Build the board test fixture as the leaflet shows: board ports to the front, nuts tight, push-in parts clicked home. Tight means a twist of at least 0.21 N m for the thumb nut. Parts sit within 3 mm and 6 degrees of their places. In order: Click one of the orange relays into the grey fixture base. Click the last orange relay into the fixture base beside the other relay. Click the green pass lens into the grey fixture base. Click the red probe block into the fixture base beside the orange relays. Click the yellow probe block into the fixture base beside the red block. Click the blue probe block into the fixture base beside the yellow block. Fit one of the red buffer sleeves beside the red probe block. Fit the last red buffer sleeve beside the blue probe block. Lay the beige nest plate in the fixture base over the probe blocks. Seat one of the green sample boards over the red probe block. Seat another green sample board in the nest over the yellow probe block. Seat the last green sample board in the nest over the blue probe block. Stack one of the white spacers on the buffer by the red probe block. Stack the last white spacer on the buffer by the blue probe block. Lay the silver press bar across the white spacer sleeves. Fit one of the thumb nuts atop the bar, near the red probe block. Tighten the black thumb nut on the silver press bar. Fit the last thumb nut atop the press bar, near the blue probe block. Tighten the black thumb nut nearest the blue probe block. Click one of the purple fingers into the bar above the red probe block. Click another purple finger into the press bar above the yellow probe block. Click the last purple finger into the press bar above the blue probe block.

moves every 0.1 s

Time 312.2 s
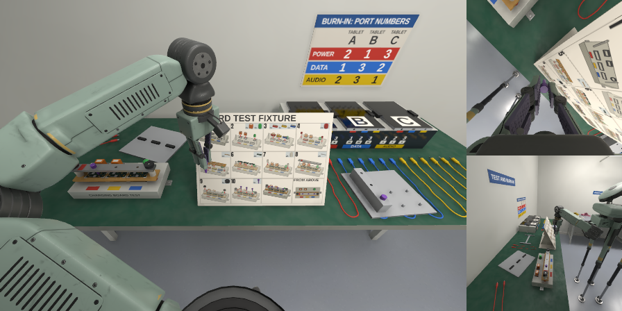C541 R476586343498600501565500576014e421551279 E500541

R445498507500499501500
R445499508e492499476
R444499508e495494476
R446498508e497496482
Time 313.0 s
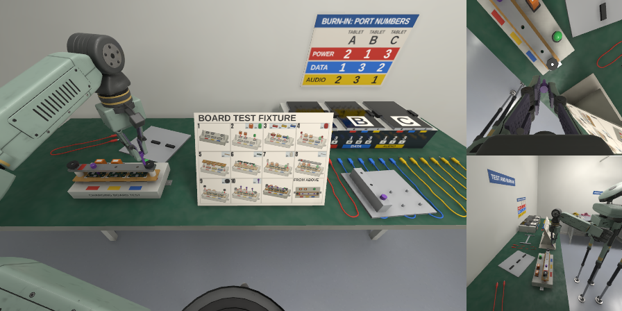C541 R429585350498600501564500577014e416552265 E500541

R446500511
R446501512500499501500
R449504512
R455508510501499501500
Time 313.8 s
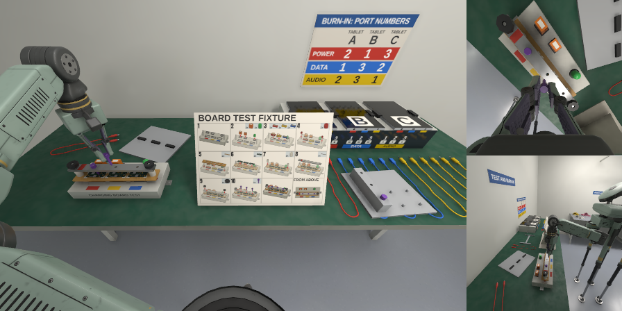C541 R402591356498600501563501578014e416556270 E500541

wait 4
R500500500
hold
hold
R499500505
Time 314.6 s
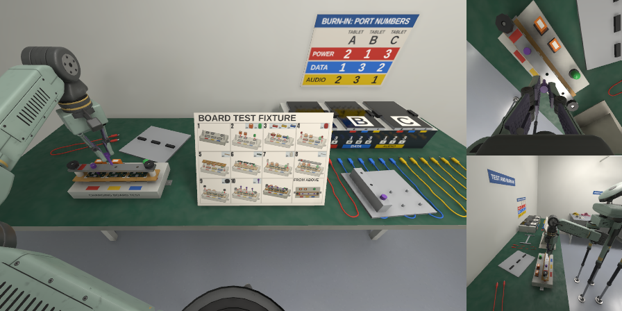C541 R402591356498600501563500578014e416557270 E500541

R499500510500500499500
R500500508
R500500503
hold
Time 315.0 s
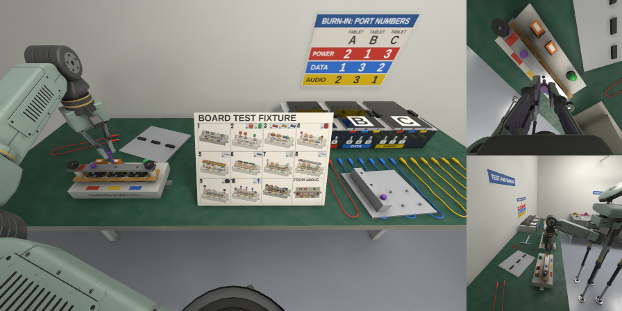C541 R402591359499600501563500578014e417557273 E500541

hold
hold
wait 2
R500504500
R500508500
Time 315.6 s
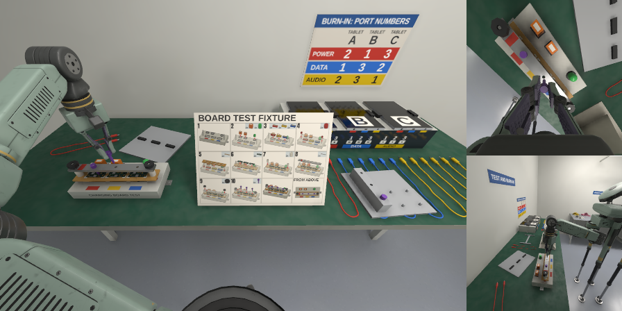C541 R402592359499600501563500578014e417557273 E500541

R500510500
R499509500
R499510500
R500512500
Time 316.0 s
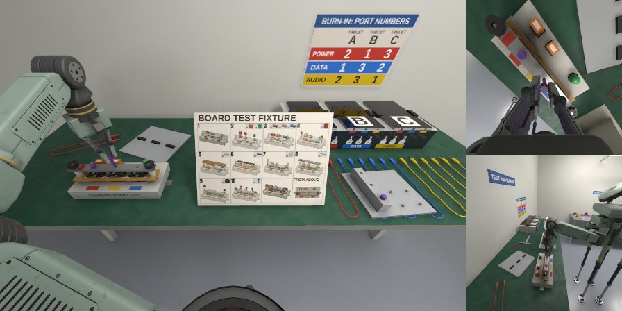C541 R401597359499600501563500578014e416559272 E500541

R500516500
R500519500
R500517500
R500512500
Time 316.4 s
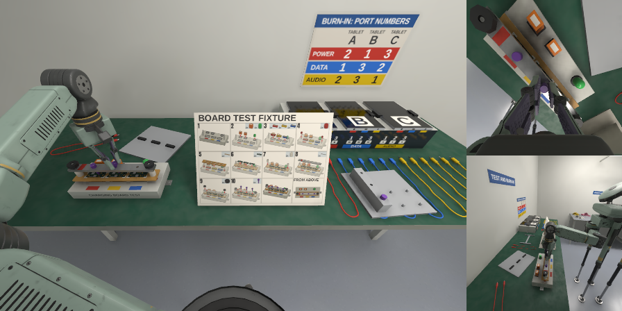C541 R401604359498600501563500578014e415562271 E500541

R500509500
R500508500
R500508500
R500510500
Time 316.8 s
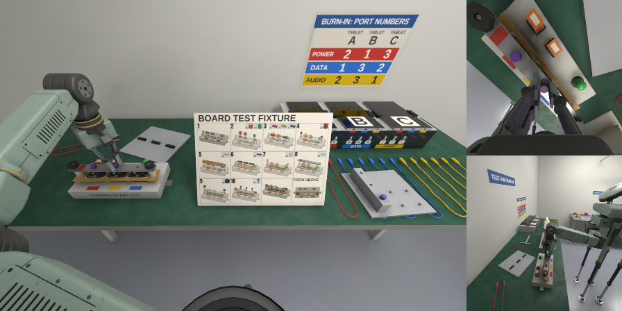C541 R401605359498600502563500578014e414564271 E500541

hold
R500509501
R500503501
R500498501
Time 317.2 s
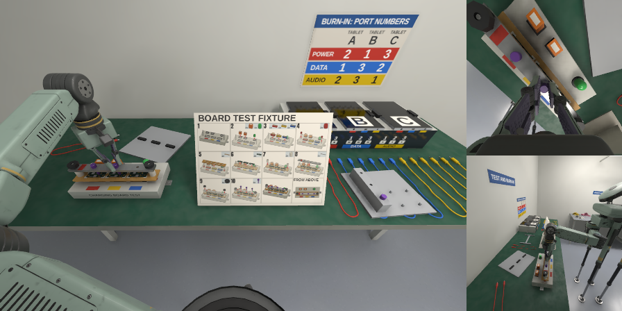C541 R401605359498600501562500578014e414564271 E500541

R500497501
hold
hold
R500497501500500500510
R500497501500500500509
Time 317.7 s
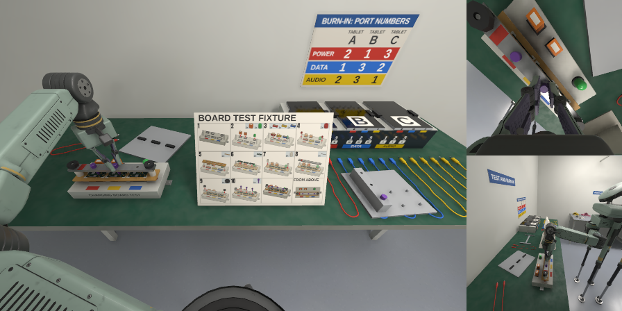C541 R401605359499600501562500578016e414563271 E500541

hold
hold
hold
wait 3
R502488499
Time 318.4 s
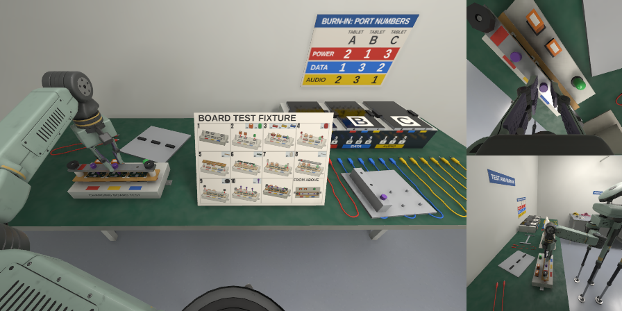C541 R401604359499600501562500578023e415563271 E500541

R507477498500500500505
R524478493e502481492
R541489488499500500500e502477484
R551497485
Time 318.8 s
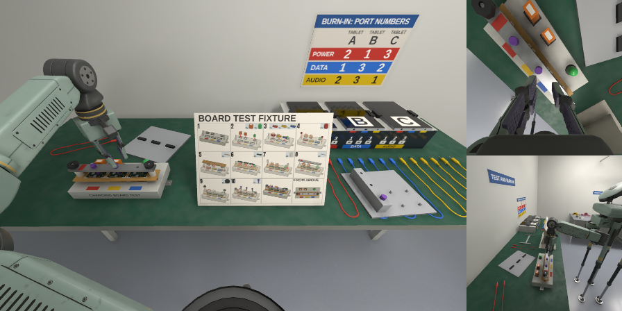C541 R411597356498600501562500578028e416556268 E500541

R554500485
R555501487500499499500
R556501487
R556501488
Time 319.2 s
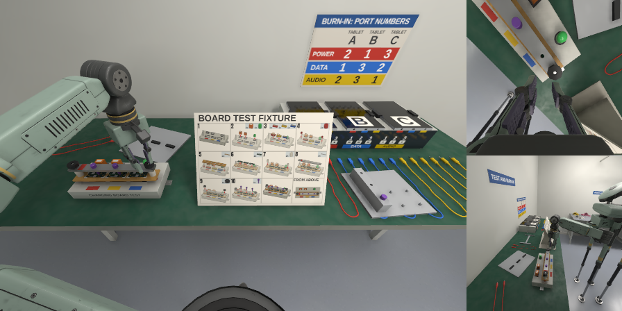C541 R434597351498600501562500579028e415553263 E500541

R556502489
R557503490499499499500
R558504490e503500514
R557504491
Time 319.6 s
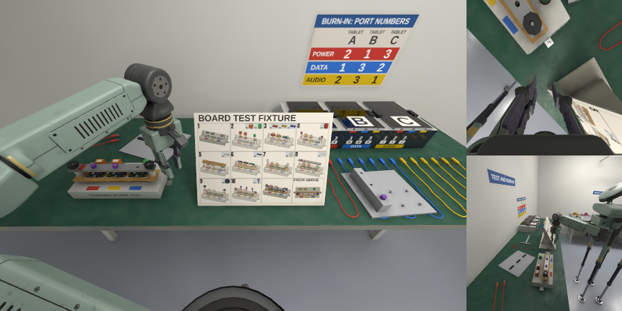C541 R457598346498600501561501579028e417551267 E500541

R557504492
R557505493500499499500
R556505493
R556505494
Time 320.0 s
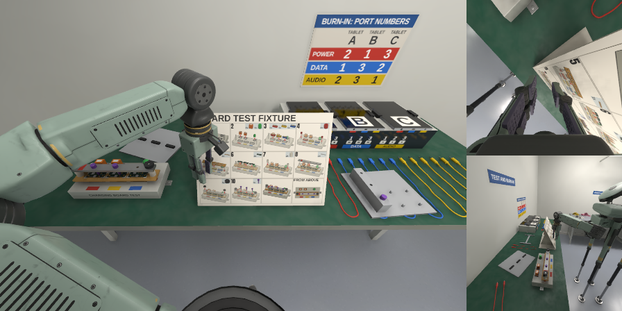C541 R481600343498600501560501580028e421548276 E500541

R557505495e517497535
R556505495e520501538
R557506495500499499500e522511544
R557506496e526509544
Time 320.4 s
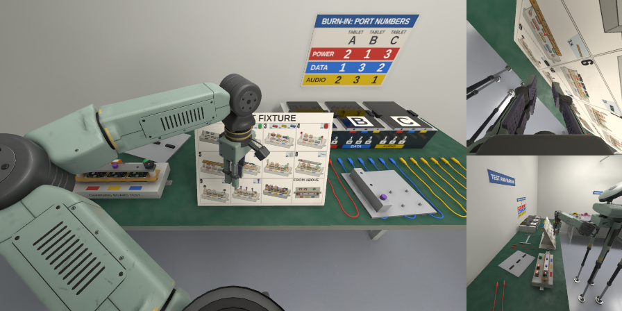C541 R504602341498600501560501580028e429548292 E500541

R557506497
R555506498
R555506498500499499500e537507539
R555506498e541513540
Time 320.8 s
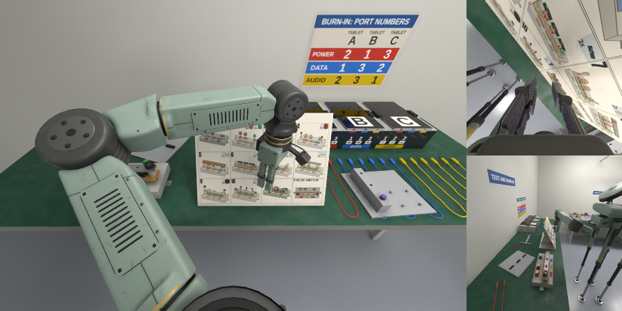C541 R528605340498600500559501581028e444549309 E500541

R557506499
R557505499
R556505499501499500500
R556506500
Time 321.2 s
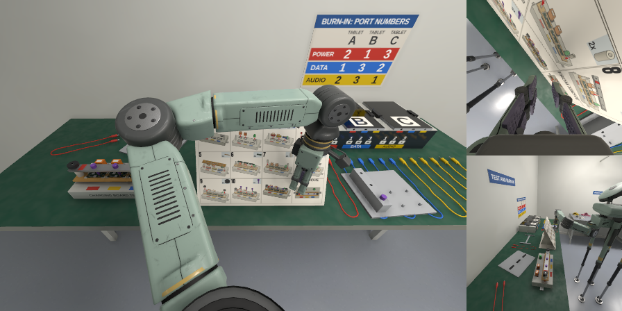C541 R552607339498600500558501581028e464550323 E500541

R555506500
R556506500500500499500
R556505501
R556506502500499499500
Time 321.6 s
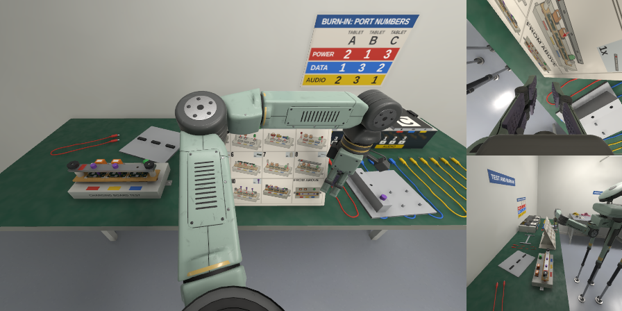C541 R576610339498600500558501582028e487550330 E500541

R555506502
R556506501
R554505502
R553505502501499499500
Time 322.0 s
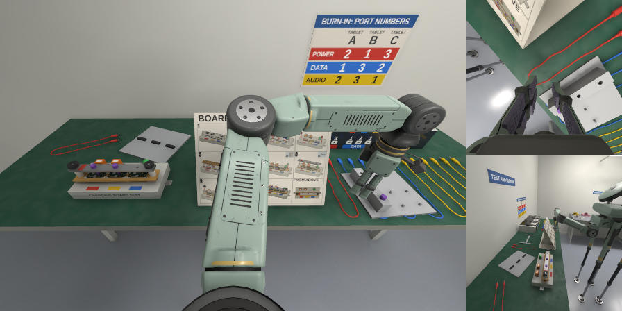C541 R599612340498600499557502582028e511553331 E500541

R550505502
R537505502
R524504502
R512502502
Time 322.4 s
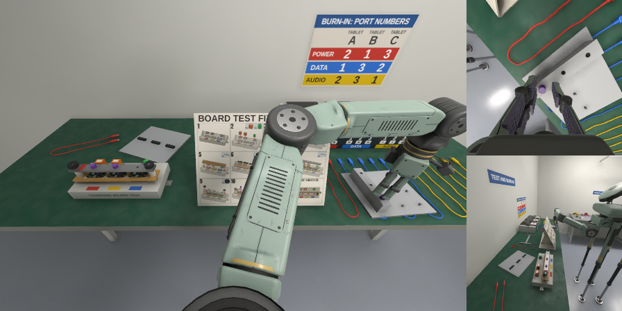C541 R616614340498600500556501583028e528557328 E500541

hold
hold
hold
hold
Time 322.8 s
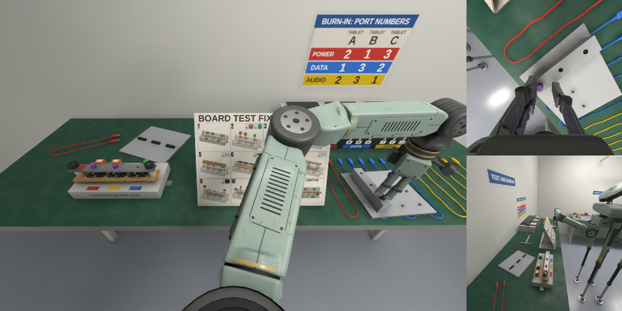C541 R617615340499600500556501583028e528557328 E500541

R499502495
R499506490
R499509492
R500510497
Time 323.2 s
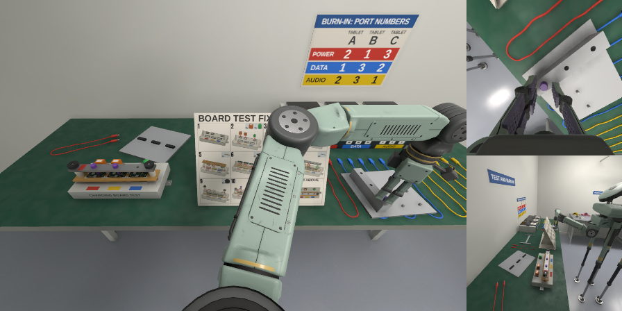C541 R617617337499600500556500583028e528557328 E500541

R500507500
hold
hold
R500499500500500500472
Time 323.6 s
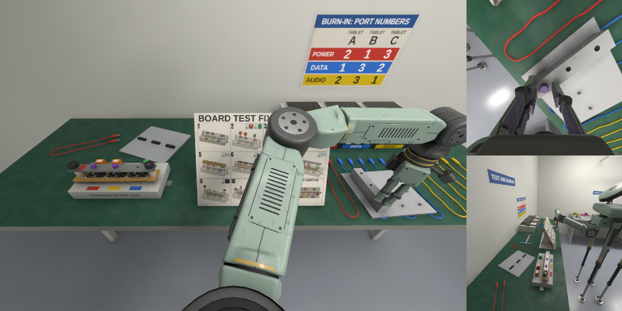C541 R617619337499600500556500583028e528558328 E500541

hold
hold
hold
hold
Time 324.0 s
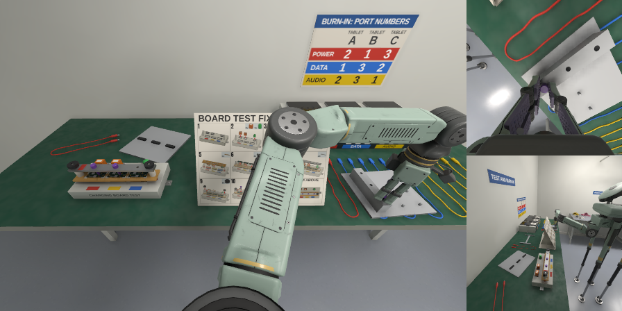C541 R617618337499600500556500583015e528558328 E500541

hold
hold
hold
hold
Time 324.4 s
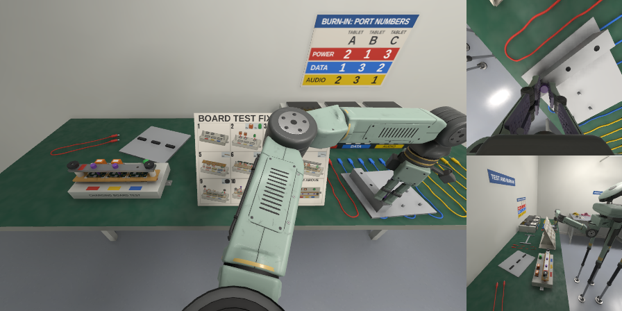C541 R617618337499600500556500583014e528558328 E500541

hold
R500489500
R500477500
R499468500
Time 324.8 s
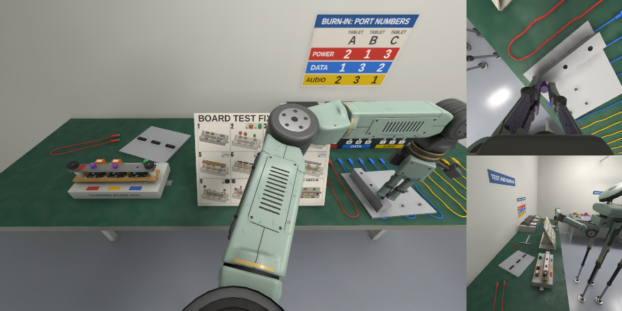C541 R617612337499600500556500583014e528556328 E500541

R494468500
R478474501
R460482502501500501500
R449488502
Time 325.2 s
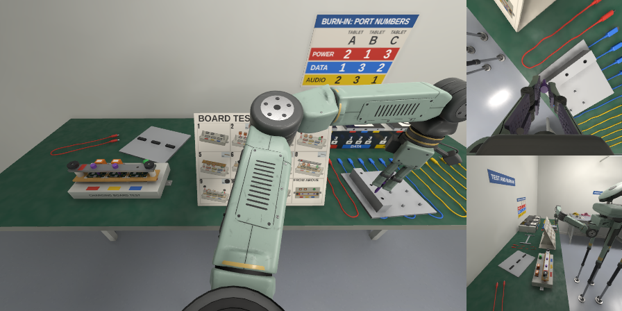C541 R605602338499600502556499583014e519550328 E500541

R445492501499499501500
R443494501
R444494501499499501500
R444493501
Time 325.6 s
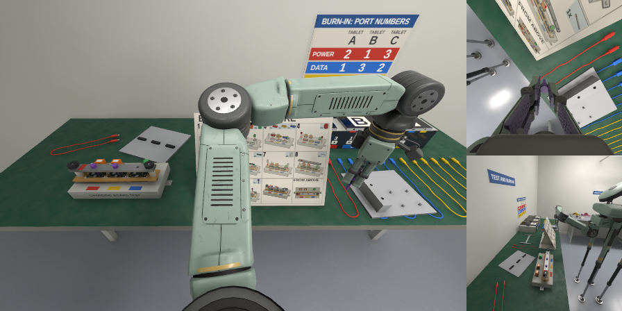C541 R582599338499600502555499584014e496546329 E500541

R443493501
R443494501499499501500
R443494501
R443494501
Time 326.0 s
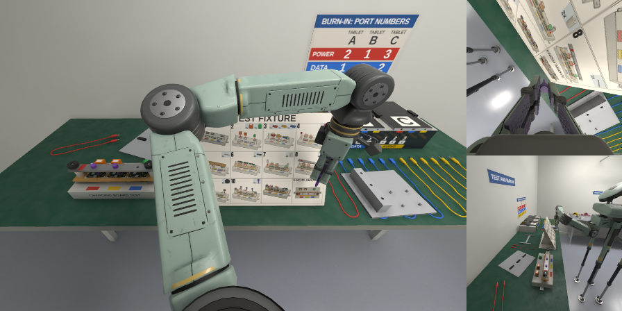C541 R558596338498600501554500584014e473545324 E500541

R444493500500499501500
R444493501
R443493501499499500500
R444494502499499500500
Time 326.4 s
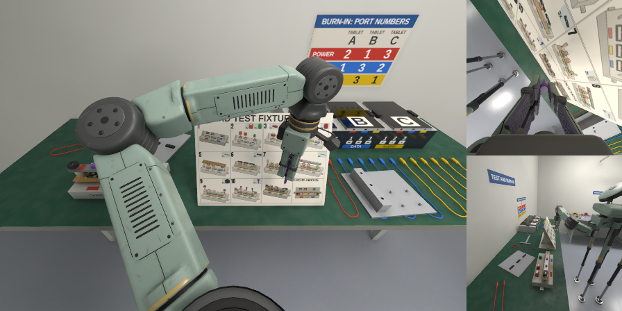C541 R534593339499600501553500585014e452547314 E500541

R444494502
R443494502
R444494502499499501500
R443493504
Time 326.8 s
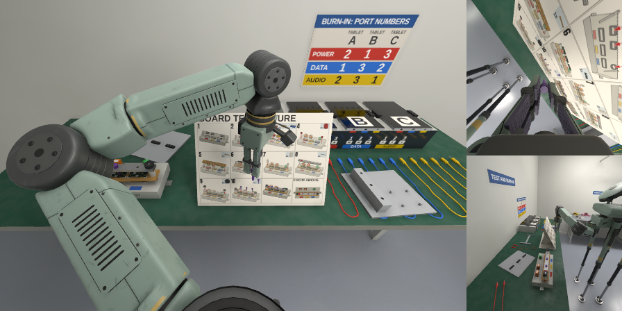C541 R510591340498600501552500585014e435551301 E500541

R444494504e471499461
R444494505500499501500e475492457
R444494505e479497462
R445495506500499500500e483497464
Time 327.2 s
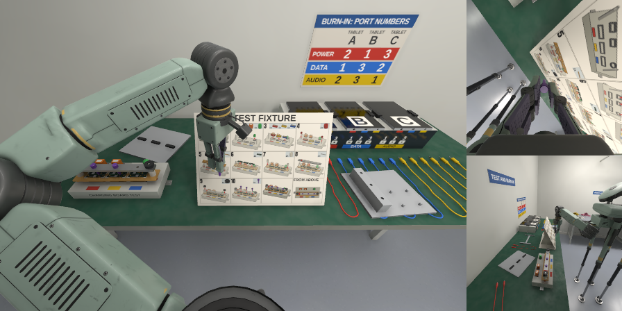C541 R487588342498600501551500586014e424551285 E500541

R446495507e487493465
R444495508500499501500e489498471
R445495509e490505479
R445497510500499501500e492505483
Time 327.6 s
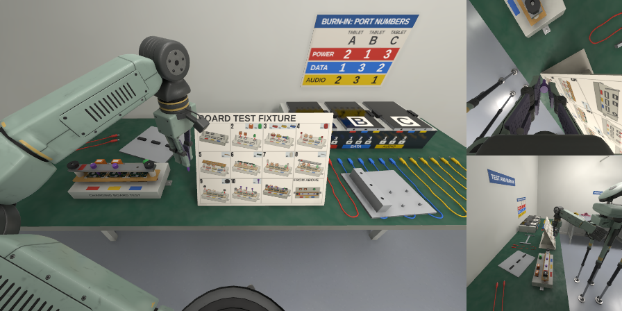C541 R463586345498600501551500586014e419551272 E500541

R444497511e497493481
R445497512e499492485
R447496513501499501500e499498493
R446498515e498504498
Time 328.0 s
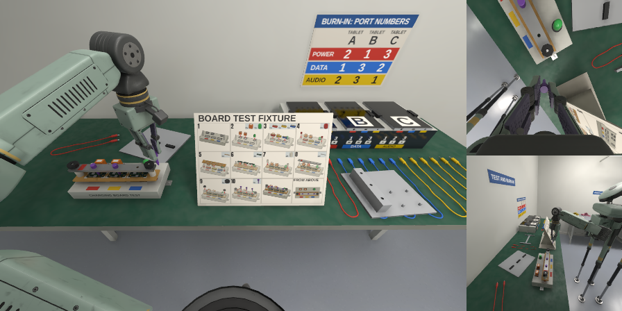C541 R440584350498600501549500587014e417550267 E500541

R446500516e499505503
R452505516500499501500
R459512514
R476518510
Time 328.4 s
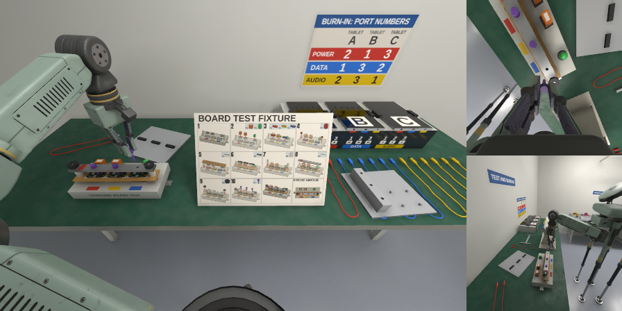C541 R420588356498600500548501588014e417552269 E500541

R491519505501500501500
R499512502
R501505500
hold
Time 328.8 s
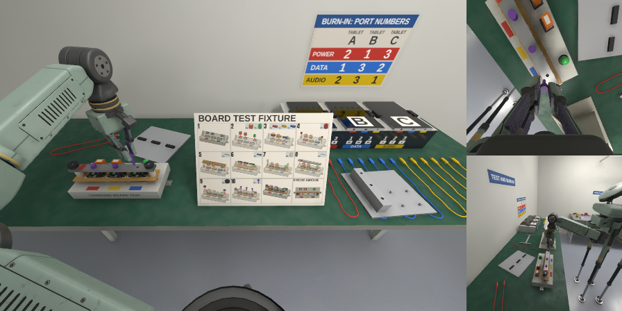C541 R420592356497600501548500587014e416555269 E500541

hold
hold
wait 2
R499500505500500499500
R499500509
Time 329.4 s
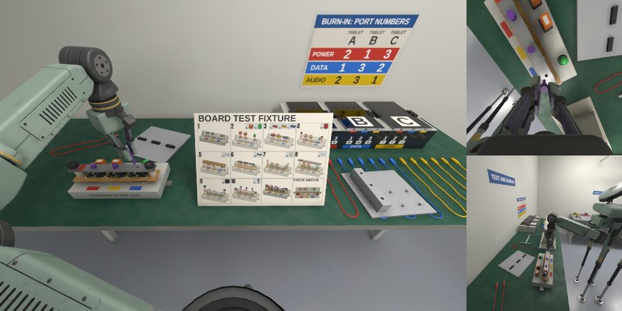C541 R419592358499600501548500588014e416555270 E500541

R500501508
R500500503
hold
hold
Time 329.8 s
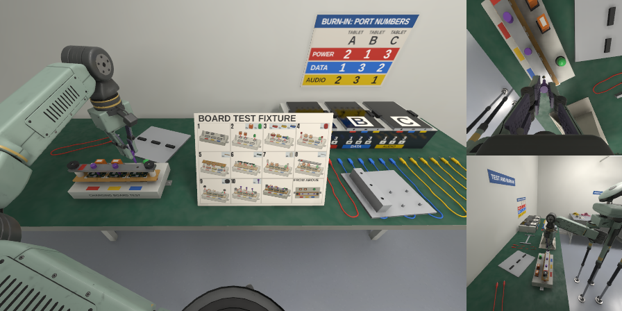C541 R419592359498600501548500587014e417555271 E500541

hold
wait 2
R500504500
R500507500
R500509500
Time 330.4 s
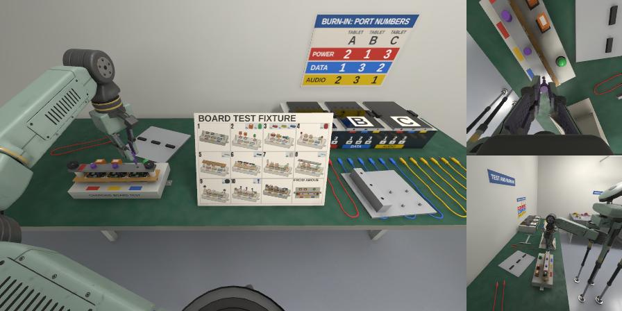C541 R419594359498600501548500587014e417556271 E500541

R500509500
R499511500
R499513500
R500517500
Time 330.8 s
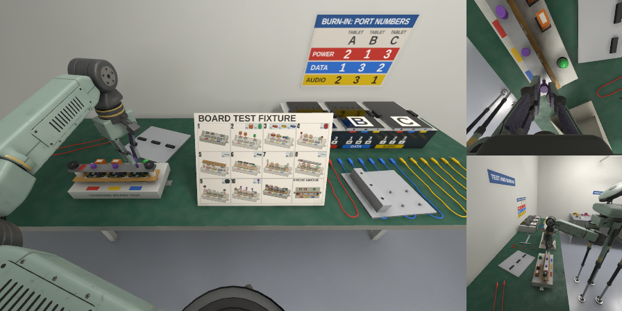C541 R419599359498600501548500587014e416558271 E500541

R500519500
R500516500
R499512500
R500508500
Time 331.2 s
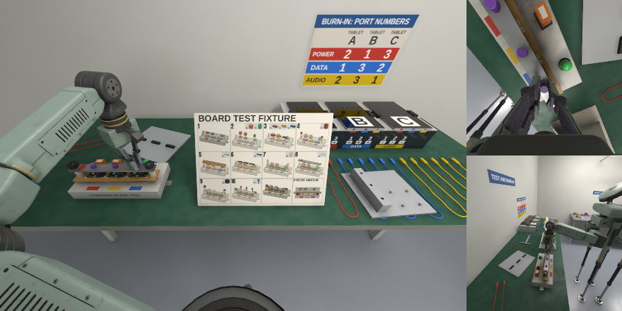C541 R419605359499600501548500587014e415562270 E500541

R500507500
R500508501
R500510501
hold
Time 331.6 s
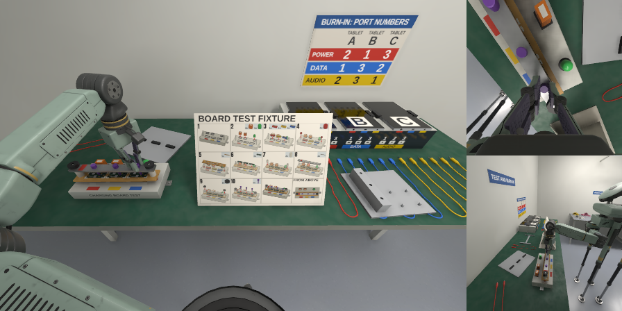C541 R419606359498600501548500587014e414562270 E500541

hold
R500503501
R500498501
R500497501
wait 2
